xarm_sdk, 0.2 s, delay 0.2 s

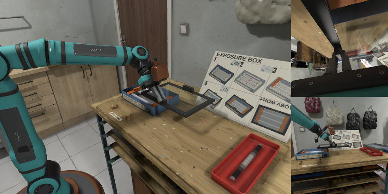R 373 -519 126, -35 -60 -72, 87 -49 -2, 12. Base. Camera -295 -733 498, 82 35 -46, 37 -93 -6
arm.set_servo_cartesian([373.0, -519.3, 126.3, -178.5, 44.0, 61.9])
arm.set_gripper_position(91)
base.move(0.0, 0.0, 0.0)

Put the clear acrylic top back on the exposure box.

arm.set_servo_cartesian([426.4, -409.8, 130.1, -178.3, 43.4, 62.1])
arm.set_gripper_position(0)
